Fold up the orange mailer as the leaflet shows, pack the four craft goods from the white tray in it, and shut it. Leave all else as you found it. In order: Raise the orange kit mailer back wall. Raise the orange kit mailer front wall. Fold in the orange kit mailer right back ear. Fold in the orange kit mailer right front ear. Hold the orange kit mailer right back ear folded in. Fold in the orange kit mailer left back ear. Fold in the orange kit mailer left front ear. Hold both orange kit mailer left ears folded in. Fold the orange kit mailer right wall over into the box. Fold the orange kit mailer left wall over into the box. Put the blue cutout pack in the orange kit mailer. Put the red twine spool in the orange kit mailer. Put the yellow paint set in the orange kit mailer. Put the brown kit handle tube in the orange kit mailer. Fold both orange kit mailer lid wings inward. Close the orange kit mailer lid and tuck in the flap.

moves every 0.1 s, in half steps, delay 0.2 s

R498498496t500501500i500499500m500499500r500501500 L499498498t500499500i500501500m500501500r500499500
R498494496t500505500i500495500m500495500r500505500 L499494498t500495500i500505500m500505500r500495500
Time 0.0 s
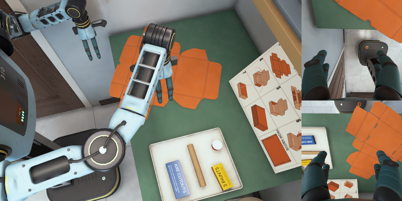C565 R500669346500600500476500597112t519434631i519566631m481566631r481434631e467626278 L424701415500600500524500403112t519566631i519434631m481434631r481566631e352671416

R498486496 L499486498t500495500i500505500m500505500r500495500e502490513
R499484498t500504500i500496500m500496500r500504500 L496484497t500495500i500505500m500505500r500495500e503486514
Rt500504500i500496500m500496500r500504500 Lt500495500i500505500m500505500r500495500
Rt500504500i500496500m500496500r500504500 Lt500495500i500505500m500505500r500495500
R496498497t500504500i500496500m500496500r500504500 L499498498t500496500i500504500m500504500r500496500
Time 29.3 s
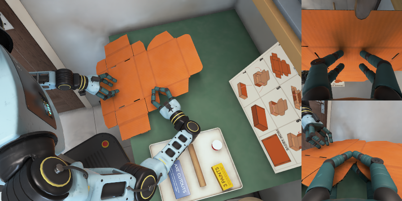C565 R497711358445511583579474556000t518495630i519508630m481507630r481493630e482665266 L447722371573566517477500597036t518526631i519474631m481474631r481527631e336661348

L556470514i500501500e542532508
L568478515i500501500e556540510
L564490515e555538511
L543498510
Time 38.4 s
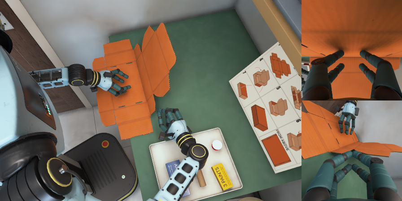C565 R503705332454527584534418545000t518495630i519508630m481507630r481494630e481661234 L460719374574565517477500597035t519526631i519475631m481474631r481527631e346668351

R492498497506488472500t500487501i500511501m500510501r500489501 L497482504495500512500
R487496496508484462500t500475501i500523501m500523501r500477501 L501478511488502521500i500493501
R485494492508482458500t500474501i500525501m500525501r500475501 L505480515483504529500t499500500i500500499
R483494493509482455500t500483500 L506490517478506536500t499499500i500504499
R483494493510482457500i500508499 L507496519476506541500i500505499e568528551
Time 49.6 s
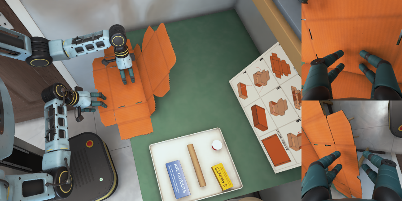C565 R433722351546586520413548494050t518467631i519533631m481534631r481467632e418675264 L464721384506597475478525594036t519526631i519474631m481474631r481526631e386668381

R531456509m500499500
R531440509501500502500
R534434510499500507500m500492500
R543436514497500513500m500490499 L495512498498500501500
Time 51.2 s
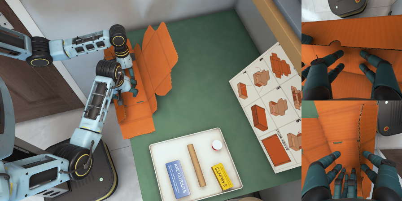C565 R464712359511599513402513487050t518467631i519533631m481531631r481467632e435665279 L464721384506597476478525594036t518526631i519474631m481474631r481527631e386668381

Rm500494499
hold
Rm500495499
Lr500501501
Rm500496499 Lt501506501
R490494498501500497500
R470484493501502493500m500496499
R451478487501502493500m500497499
R438482484501502493500 Lr500501501
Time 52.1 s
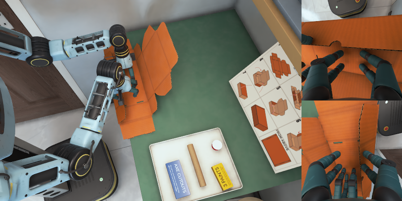C565 R464711359511598514402513487050t518467631i519533631m481531631r481467632e435665279 L464721384506597476478525594036t519526631i519474631m481474631r481527631e386668381

R435492481m500499500
R436500483500500496500
R441492485500500496500m500501501
R452468489500500496500e479512493
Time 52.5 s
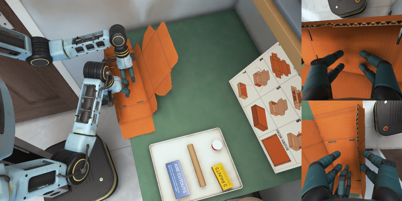C565 R455708356515598514402517488050t518467631i519533631m481529630r481467632e431668275 L464721384506597476478525594036t519526631i519474631m481474631r481526631e386668381

R467456492m500502501
Rm500502500 Lt500507501
R492484497m500502500
hold
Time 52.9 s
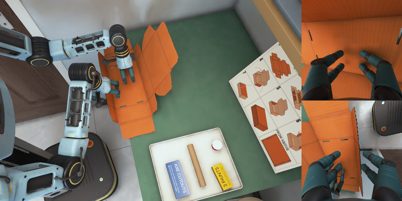C565 R446704354518597515403520488050t518467631i519533631m481531631r481467632e428670273 L464721384506597476478525594036t519526631i519474631m481474631r481526631e386668381

Lr500500501
hold
hold
R531494473500508504500
R562488446501516511500
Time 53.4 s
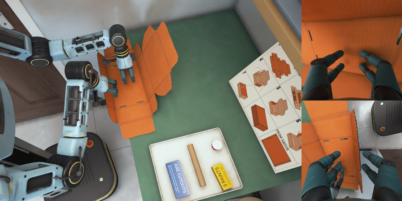C565 R446703354518597515403520488050t518467631i519533631m481533631r481467632e428670273 L464721384506597476478525594036t519526631i519474631m481474631r481526631e386668381

R586484426501522515500
R595484421501522515500
R601488429501524515500
R606496440499524516500
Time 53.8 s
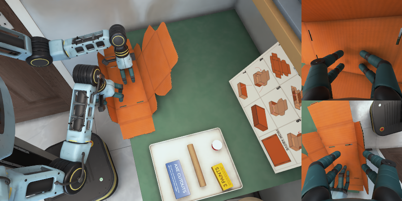C565 R453701347514598514401515495050t518467631i519533631m481533631r481467632e430670269 L464721384507597476478525594036t519526631i519474631m481474631r481526631e386668381

R614504460498522514500e536482500
R618514476500520513500
R621520491501520511500
R622522497501520511500
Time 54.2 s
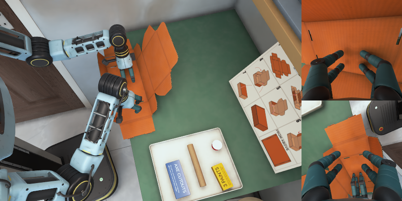C565 R473701336505599513401504510050t518467631i519533631m481533631r481467632e438667265 L464721384507597476478525594036t519526631i519474631m481474631r481526631e386668381

R623524501500520509500
R620526502500520509500
R610532505502518508500
R594540509501514506500
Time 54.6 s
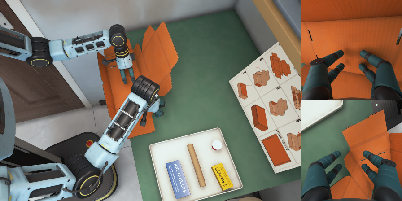C565 R494705335499599512402496521050t518467631i519533631m481533631r481467632e447659272 L464721384507597476478525594036t519526631i519474631m481474631r481526631e386668381

R560552512501510502500
R522558513500508500500
R481540503499514498500
R450514489500526500500
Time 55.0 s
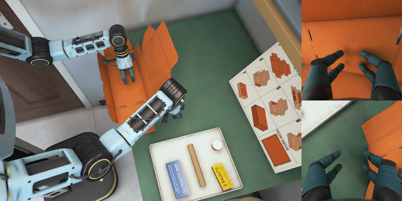C565 R508712336495599513405491529050t518467631i519533631m481533631r481467632e453648281 L464721384506597476478525594036t519526631i519474631m481474631r481526631e386668381

R432496481499536503500
R428492482500542504500
R431496492501544506500 Lr500500501
R435500504503544510500m500503500 Lr500499500
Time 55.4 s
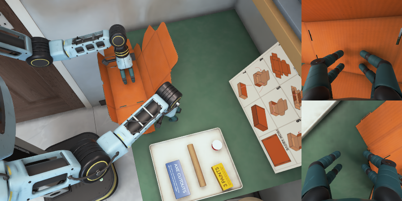C565 R503715336496599514409491540050t518467631i519533631m481532631r481467632e449655276 L464721384506597476478525594036t519526631i519474631m481474631r481526631e386668381

R437504514505544511500 Lt500506502
R441504521505544511500
R445502528504544512500m500504501 Lt500505502
R451500536504544512500m500505501
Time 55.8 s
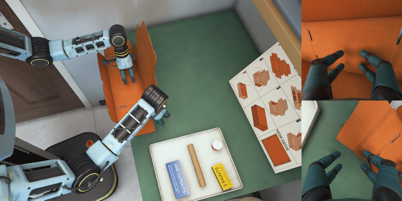C565 R492714335496599517422487562050t518467631i519533631m481531631r481467632e441664271 L464721384506597476478525594037t519527631i519474631m481474631r481526631e386668381

R455500540502544513500 Lt500505501
R461498542501546511500e466504535 Lr500501500
R468500543498546510500m500503500 Lr500501500
R473500545497544508500
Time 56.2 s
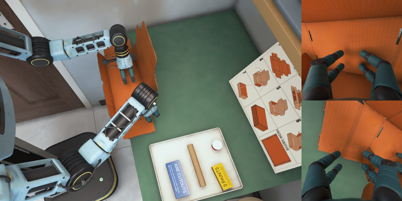C565 R484714340495598520442481579050t518467631i519533631m481533631r481467632e435667273 L464721384505597476478525594036t518526631i519474631m481474631r481525631e386668381

R481504547495540507500
R489506550494534505500e505478542
R505512554492524502500m500502500e527462545
R515518553491512500500e539450550 Lt501505501r500502500
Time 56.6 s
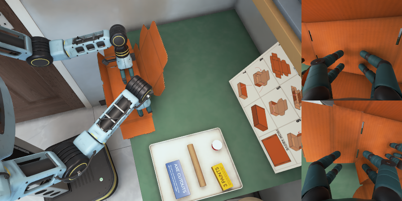C565 R479715348495598520465479591050t518467631i519533631m481534631r481467632e431666280 L464721384506597476478525594036t518526631i519474631m481474631r481525631e386668381

R516514537493504499500m500501500
hold
R503500505
hold
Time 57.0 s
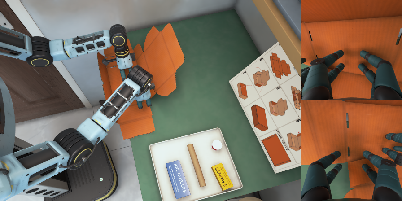C565 R481717356495599516475484595050t518467631i519533631m481534631r481467632e436659288 L464721384506597476478525594036t518526631i519474631m481474631r481525631e386668381

R500500500
R498498496m500500499
R487490475504500500500m500499500 Lt501505502r500502501
R476480452510500502500m500499500
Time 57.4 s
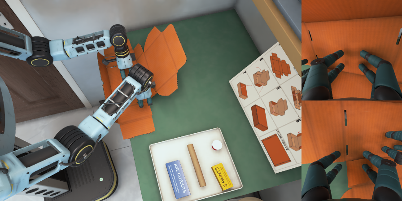C565 R481717357496599515475484595050t518467631i519533631m481534631r481467632e436658289 L464721384506597476478525594036t519526631i519474631m481474631r481526631e386668381

R477480429511500504500 Lr500503501
R489486416508500503500
R505492412 Lt500506502
R518496419498500501500
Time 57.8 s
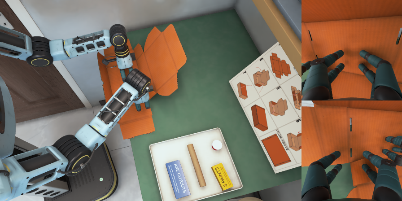C565 R478715351495598520475480595050t518467631i519533631m481534631r481467632e432665281 L464721384506597476478525594036t519526631i519474631m481474631r481525631e386668381

R519498444
R512500470
Lt501505501
hold
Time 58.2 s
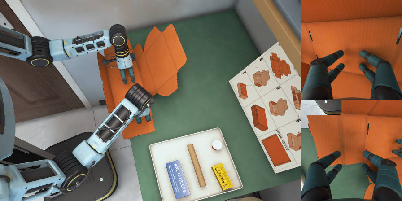C565 R480714338495598521475478594050t518467631i519533631m481533631r481467632e430669272 L464721384506597476478525594036t518526632i519474631m481474631r481526631e386668381

Lr500502500
hold
hold
R486490489498514496500
R472480480497528495500
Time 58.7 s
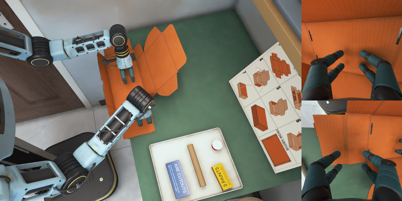C565 R481714336495598520475479595050t518467631i519533631m481533631r481467632e431669271 L464721384506597476478525594036t519526631i519474631m481474631r481526631e386668381

R461474471498540492500
R458472470498544492500
R458472470496544493500 Lt500505501
R458472470496544493500
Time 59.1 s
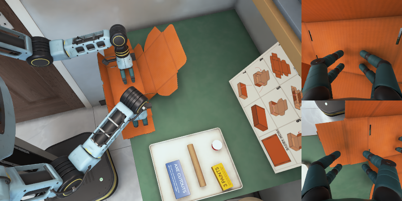C565 R477711334500598520487480597050t518467631i519533631m481534631r481467632e426672269 L464721384506597476478525594036t519526631i519474631m481474631r481526631e386668381

R453474470496544493500
R450480472498544492500
R444488472500544491500 Lr500501501
R439498472502544490500e422510479
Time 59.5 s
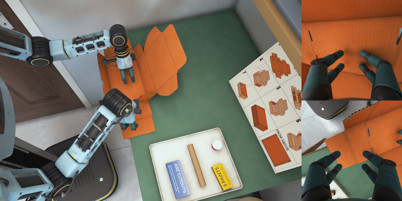C565 R470706328510598517514482597050t518467631i519533631m481533631r481467632e414676264 L464721384506597476478525594036t519526631i519474631m481474631r481526631e386668381

R430506472502544490500e412506473
R426514472504542489500
R424516473504542489500
R422520474504542489500
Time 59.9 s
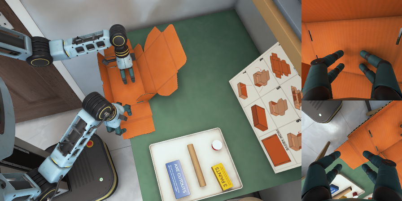C565 R461705324519597514534480592050t518467631i519533631m481533631r481467632e404677261 L464721384506597476478525594036t518526631i519474631m481474631r481526631e386668381

R425528480504540489500
R432538485504536489500
R452552497504524494500
R477560507
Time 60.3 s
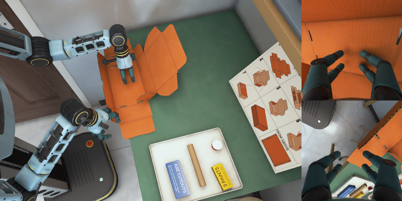C565 R447709320530595510556474579050t518467631i519533631m481533631r481467632e386675253 L464721384506597476478525594036t518526631i519474631m481474631r481526631e386668381

R515542512504492500500 Lt501505501
R548516516507474501500
R565494519506462499500
R566486525505456497500
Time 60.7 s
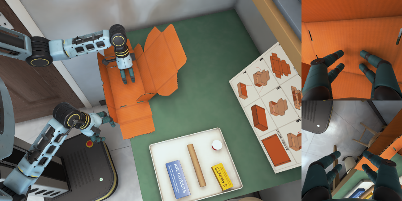C565 R444718321532594511559471575050t518467631i519533631m481533631r481467632e386675252 L464721384506597476478525594036t519526631i519474631m481474631r481526631e386668381

R556486532502454495500
R548488537499454494500
R538490539499454494500 Lr500501500
R532490542498454492500i500502500
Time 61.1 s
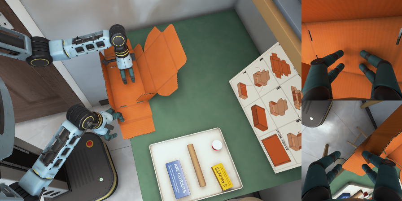C565 R455716325529593520538469587049t518467631i519532631m481533631r481467632e397677252 L464721384506597476478525594036t519526631i519474631m481474631r481526631e386668381

R526492543496454491500
R521492546495454489500i500503500
R514492546493456490500
R510492546492456488500 Lt500505501
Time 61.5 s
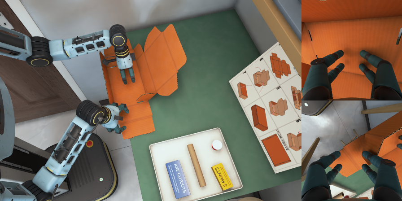C565 R460715331528593526515469594049t518467631i519532631m481533631r481467632e404677254 L464721384506597476478525594036t519526631i519474631m481474631r481526631e386668381

R504494547489456488500
R498496550489458488500
R487498549487464488500i500503501
R477502547487472491500
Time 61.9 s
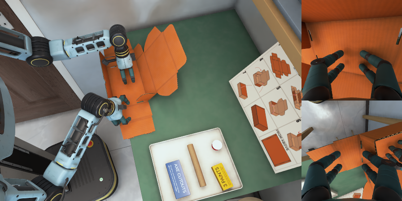C565 R462713340527592528485475596050t518467631i519533631m481533631r481467632e414676258 L464721384506597476478525594036t519526631i519474631m481474631r481526631e386668381

R463508541487484493500 Lr500501501
R454512537488494495500i500501500
R461510524
R478506513
